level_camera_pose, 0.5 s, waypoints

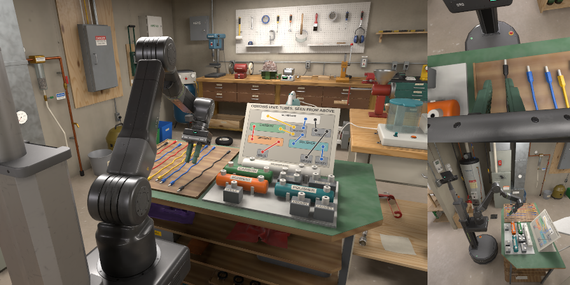R -99 448 1063, -25 82 -52, -90 0 43, 21. Base. Camera 1445, -1 33 94, 100 2 0
R475612516475582448410500543021 B500500500

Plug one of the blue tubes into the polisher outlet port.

R459625526468570436410500545021
